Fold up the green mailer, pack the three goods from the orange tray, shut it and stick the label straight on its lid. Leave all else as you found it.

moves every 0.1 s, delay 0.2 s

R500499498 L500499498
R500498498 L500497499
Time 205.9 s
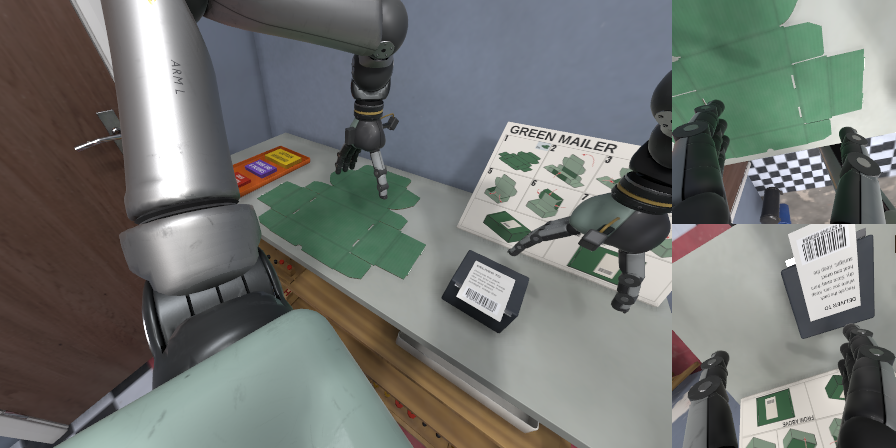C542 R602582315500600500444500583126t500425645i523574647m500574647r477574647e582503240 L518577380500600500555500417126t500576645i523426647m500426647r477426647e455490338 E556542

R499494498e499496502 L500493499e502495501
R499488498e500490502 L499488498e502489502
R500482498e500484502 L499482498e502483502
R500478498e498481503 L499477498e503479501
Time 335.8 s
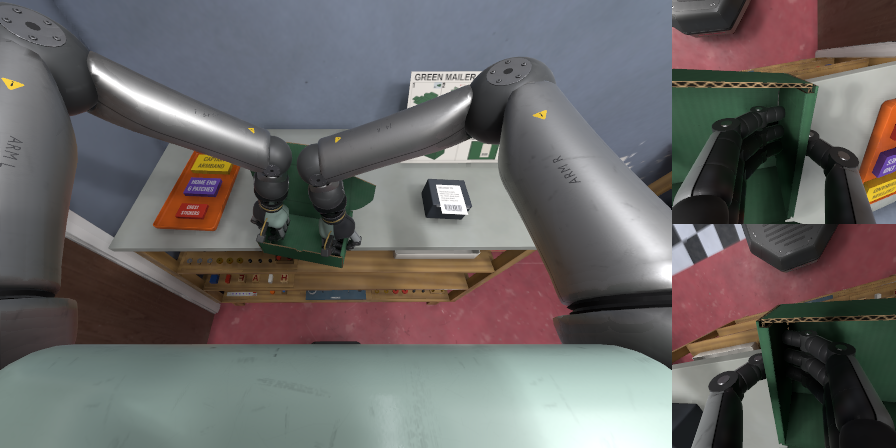C557 R507652332518598496404518521004t500485644i523506642m500506642r477506642e556542326 L453652345476597506406476522004t500515645i523493643m500493643r477493643e423528321 E500557

Re482479496
R499508498e478477494
Re477479493
R500509498e474479491
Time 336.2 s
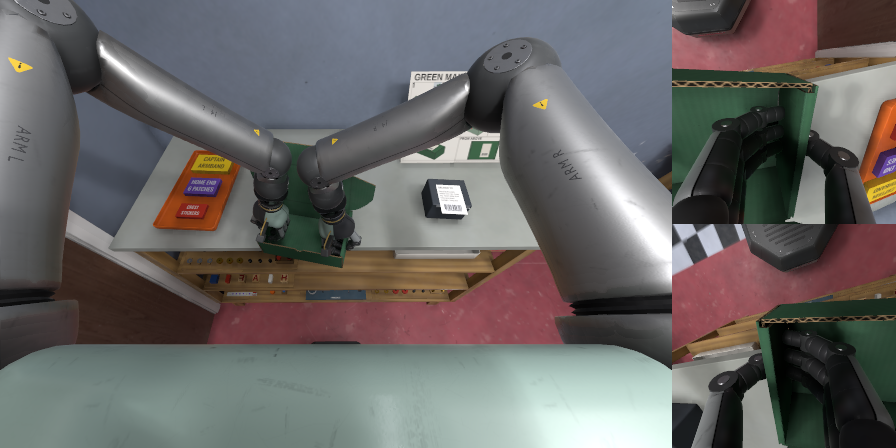C557 R507651332518598496404518521004t500485644i523506642m500506642r477506642e552536325 L453652345476597506406476522004t500515645i523493643m500493643r477493643e428523321 E500557

Re473481490 L501502499
R500505498 L501501499
R500501499 L501500499
R500501503500498500500 L500500502500499500500
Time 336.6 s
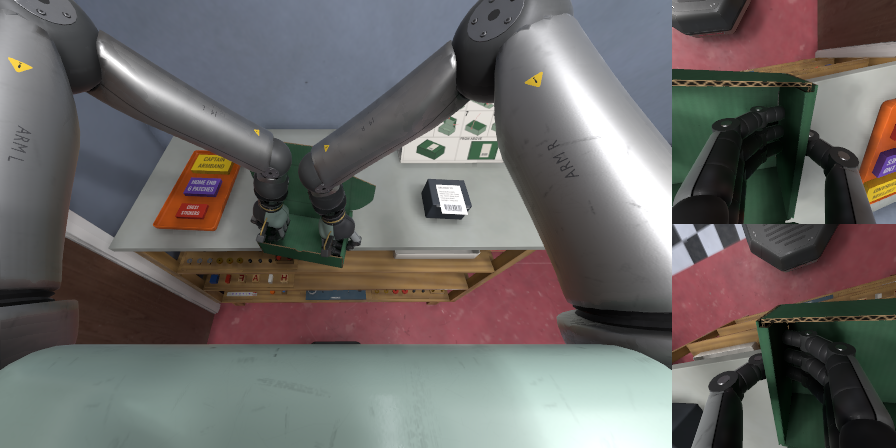C557 R507652332518598497404519521003t500485644i523506642m500506642r477506642e542524321 L453652345476597506406476522004t500515644i523493643m500493643r477493643e428523321 E500557

R499501509500497499500 L499500505500497500500
R499501516500497499500 L498499508500496500500
R498501520500496500500 L498499511500496500500
R498501523501495500500 L498500513500495500500
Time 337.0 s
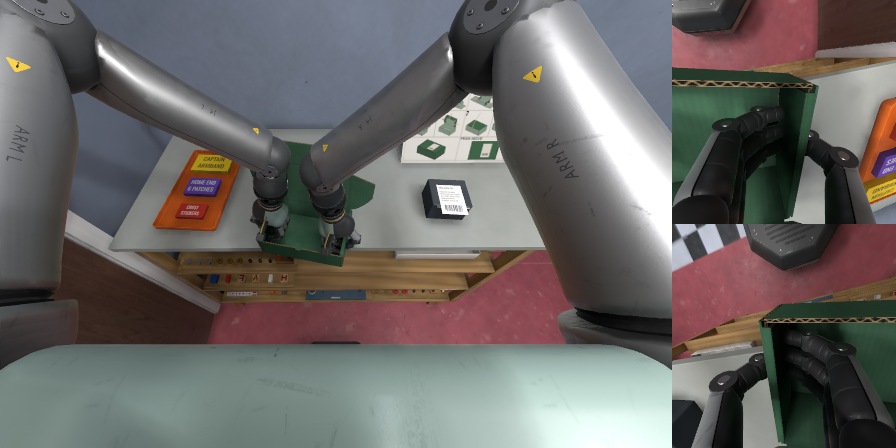C557 R507651333518598497403519518004t500486644i523507643m500507643r477507642e541523319 L452652345476597505405476520004t500515645i523493643m500493643r477493643e428523320 E500557

R498501525501494500500 L498499514500494500500
R498501526501494499500t500527485r500493498 L498499514500494500500
R498501526501495499500 L498499514500495500500
R497500524501495500500 L499499513500495500500
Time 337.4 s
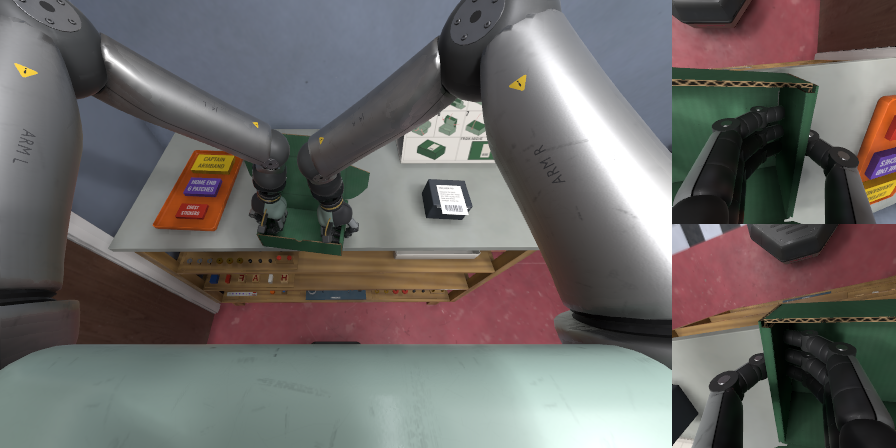C557 R506651343518598498402518512004t500486644i523507643m500507643r477507642e539524319 L450652351476597503404476513004t500515645i523493643m500493643r477493643e428524321 E500557

R498500523501495500500 L499499512501495500500
R498501519500495499500 L500499510501496500500e499510502
R498500516500496499500 L500499508500496500500e497511502
R499500510 L501499505e499509502
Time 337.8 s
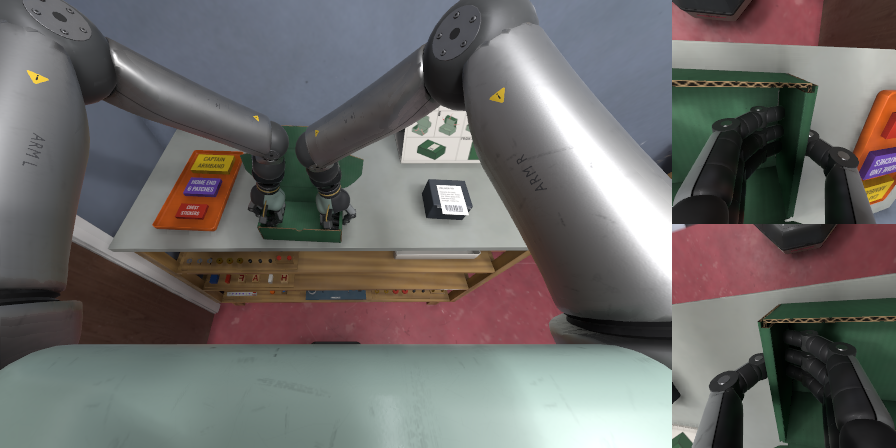C557 R505651354518598500402518504004t500486644i523507643m500507643r477507643e536527319 L449653357476597501403476506004t500515645i523493643m500493643r477493643e428526321 E500557

R500501504501499500500 Le503505502
hold
hold
Ri500492497m500492497r500492496
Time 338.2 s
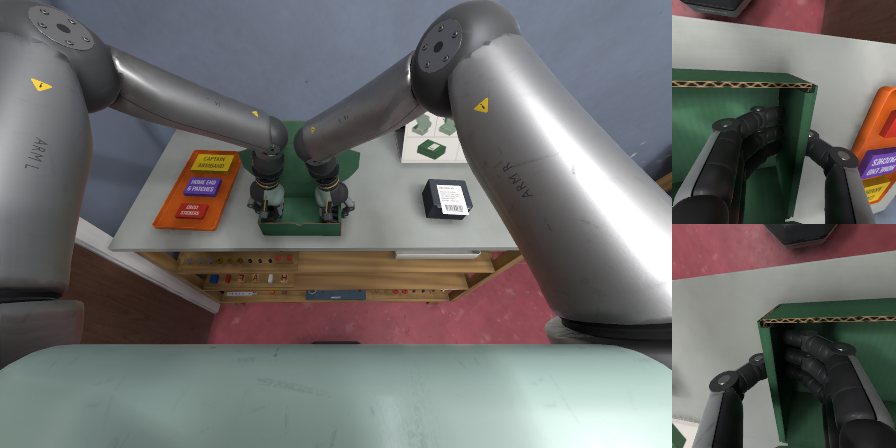C557 R504651359519598501402519500004t500486644i523507643m500507643r477507643e534528319 L448652360476597500403476503004t500515645i523493643m500493643r477493643e427529321 E500557

B505502500
B515506501
B526511501
R499502502 B535515501
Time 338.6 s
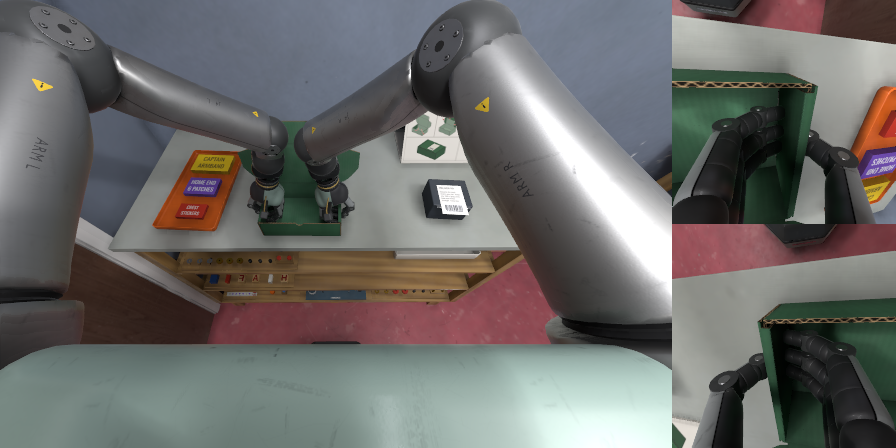C557 R504651359518598501402518500004t500486644i523507643m500507643r477507643e534528319 L448652360475597501403475503004t500515645i523493643m500493643r477493643e427529322 E500557

B541517502
B542517502
B540516502
B533514501
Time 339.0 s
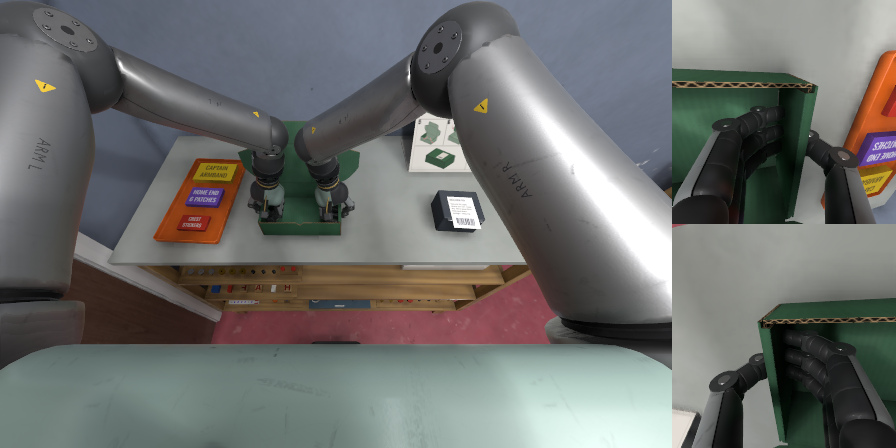C557 R504651359518598501402518500004t500486644i523507643m500507643r477507642e534529319 L448653360476597500403476503004t500515645i523493643m500493643r477493643e427529322 E500557

B523510501
B512505501
hold
hold
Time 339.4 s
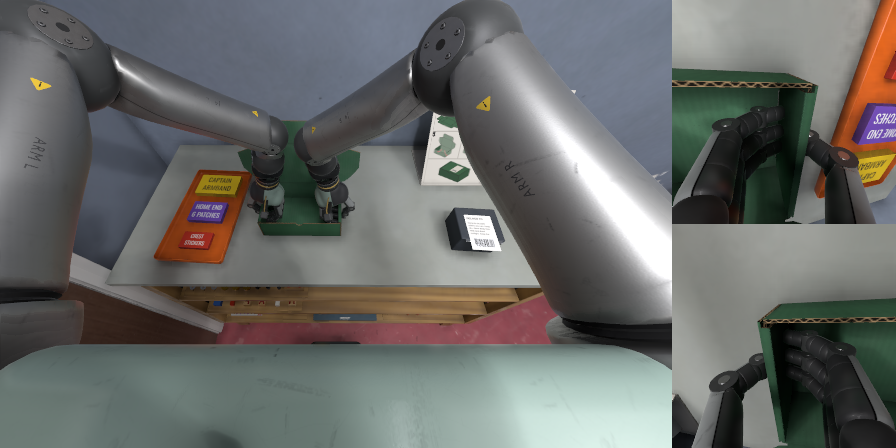C557 R504651358519598501402519500004t500486644i523507643m500507643r477507642e535528318 L448652359476597500403476503004t500515645i523493643m500493643r477493643e427529320 E500557

hold
hold
hold
Rt500518491i500495498m500495498r500495498 Lt500483492i500507497m500506498r500505498
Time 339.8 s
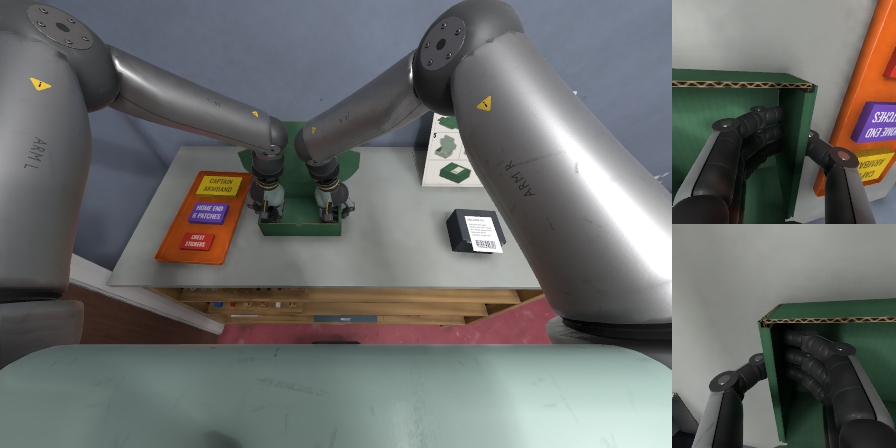C557 R504650358518598501402518500004t500486644i523507643m500507643r477507642e534528319 L448652360476597501403476503004t500515645i523493643m500493643r477493643e427529322 E500557

Rt500504499i500499500m500499500r500499500 Lt500496499i500502500m500501500r500501500
Rt500499500i500501500m500501500r500501500e501507502 Lt500501500i500499500m500499500r500499500e507498501
hold
Rt500500499i500501500m500501500r500501500 Lt500500499i500499500m500499500r500499500
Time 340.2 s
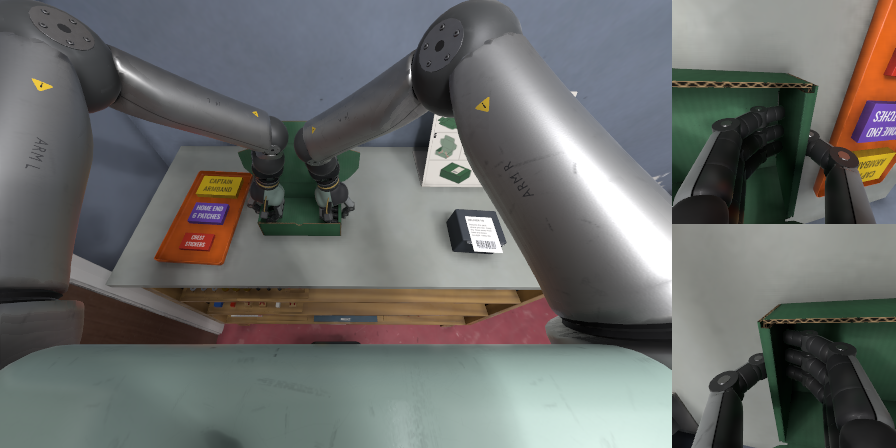C557 R504651358519598501402519500005t500485645i523507643m500507643r477507643e534528319 L448652360476597501403476503005t500516645i523493643m500493643r477493643e427529321 E500557

Ri500502500m500502500r500502500 Li500498500m500498500r500498500
Rt500498499i500504500m500504500r500504500 Lt500502499i500496500m500496500r500496500
Rt500495500i500508502m500508502r500508502 Lt500504499i500492501m500492501r500491501
Rt500494500i500509503m500509503r500509503 Lt500505499i500491502m500491502r500490502
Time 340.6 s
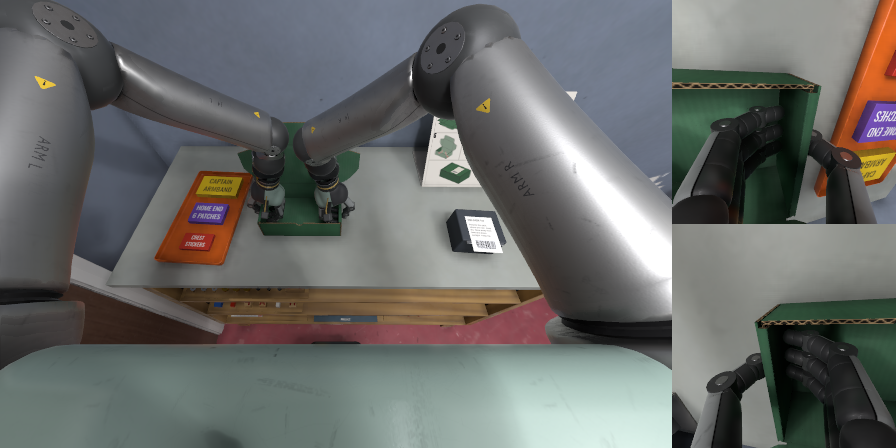C557 R504651358519598501402519500009t500482645i523509643m500509643r477509643e535529319 L448653360476597500403476503009t500519645i523491643m500492643r477492643e428528322 E500557

Rt500496500i500508503m500508503r500508503 Lt500504500i500492503m500492503r500492503
Ri500505502m500505502r500505502 Lt500502500m500494502r500495502
Ri500503501m500503501r500503501 Li500497501r500497501
R501493499m500502501r500502501e505503502 L500493499i500498501m500498501
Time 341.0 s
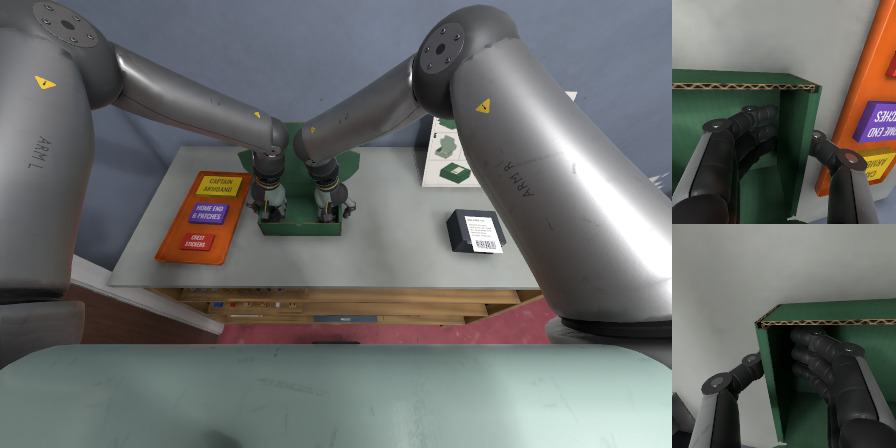C557 R504651358519598501402519500023t500477645i523517645m500517645r477517645e535529319 L448653360476597500403476503022t500523644i523483645m500483645r477482645e428528322 E500557

R502473499e515494503 L500472499e502479494
R505456497500499500500i500501500m500501500e524485502 L496455499t500503500i500496500m500496500r500496500e497465488
R510456493499494502500r500501500e530482502 L484454498t500506500i500493500m500493500r500493500e478474486
R515466489498488503500e531481500 L470465498t500509500i500490500m500490500r500490500e461493487
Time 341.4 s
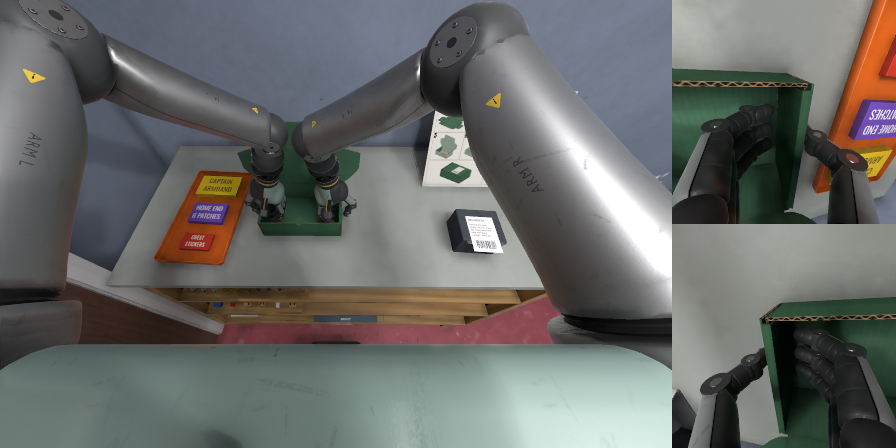C557 R504646358519598501402519500026t500477645i523520646m500520647r477520646e539528319 L448648359476597500403476503026t500523645i523479647m500479647r477480646e429524320 E500557

R518474489498484503500e531479497 L460479503499503499500t500511500i500489500m500489500r500489500e455507489
R519479488498483503500 L459491508498509499500t500512500i500488500m500488500r500488500e458516490
R521481486498482503500 L466499512497518499500t500513500i500488500m500488500r500488500e466522493
R523480485498482504500 L475503514497526498500t500513500i500488500m500488500r500488500e475523496
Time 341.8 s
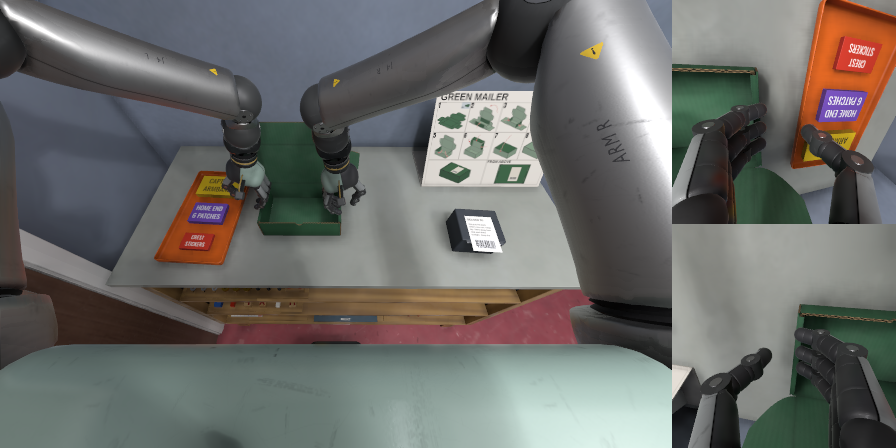C557 R509631355515599502402515485027t500477645i523521646m500521646r477521647e552518320 L436632361477597501403477505043t500531645i523470647m500470647r477470646e413518314 E500557

R523480485498482504500 L481506516497528497500t500513500i500488500m500488500r500488500e482520497
R524480485498482504500 L482507518497529497500t500513500i500488500m500488500r500488500e489516499
R523480486497482504500e537493490 L481508520497530497500t500512500i500489500m500489500r500489500e491517501
R522481487497482504500e537496490 L481507520497529497500i500492500r500492500e494518501
